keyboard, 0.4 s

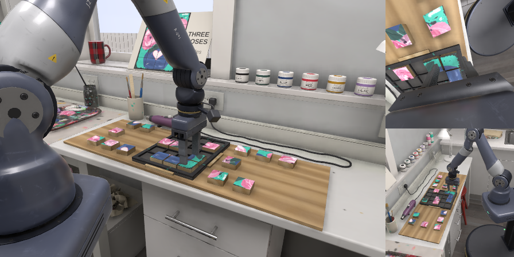R -4 317 631, 0 100 1, -50 1 -87, 56. Base. Camera 381, 0 35 94, 100 -1 0

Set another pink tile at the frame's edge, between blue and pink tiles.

> d87 s51 q1
